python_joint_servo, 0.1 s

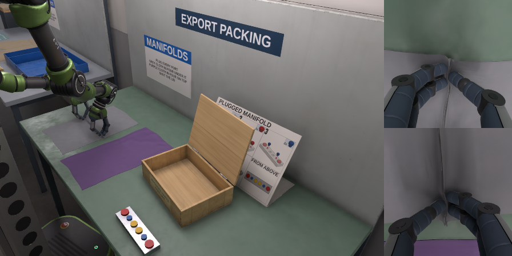R joints -23 13 55 24 -100 36, 400 -34 18, 0 0 -100, 96 -27 0, 0, tips 0 -11 146, 12 6 148, -12 7 148. L joints -5 -6 78 13 -32 160, 456 176 18, 0 0 -100, 96 -27 0, 0, tips 0 9 146, 12 -9 147, -12 -7 147. Torso joints 841. Base. Camera -427 -1126 871, 71 46 -54, 55 -84 1
right.servo_j([-0.407, 0.219, 0.966, 0.426, -1.742, 0.635])
right.gripper.move(0.000)
right.move_thumb(0.000, -0.011, 0.146)
right.move_index(0.012, 0.006, 0.148)
right.move_middle(-0.012, 0.007, 0.148)
left.servo_j([-0.082, -0.111, 1.357, 0.235, -0.566, 2.795])
left.gripper.move(0.000)
left.move_thumb(0.000, 0.009, 0.146)
left.move_index(0.012, -0.009, 0.147)
left.move_middle(-0.012, -0.007, 0.147)
torso.move(0.841)
base.move(0.000, 0.000, 0.000)

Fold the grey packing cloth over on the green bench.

right.servo_j([-0.408, 0.219, 0.960, 0.424, -1.740, 0.636])
right.move_thumb(0.000, -0.006, 0.144)
right.move_index(0.012, 0.002, 0.145)
right.move_middle(-0.012, 0.000, 0.145)
left.servo_j([-0.081, -0.109, 1.350, 0.235, -0.564, 2.794])
left.move_thumb(0.000, 0.008, 0.145)
left.move_index(0.012, -0.003, 0.146)
left.move_middle(-0.012, -0.006, 0.146)
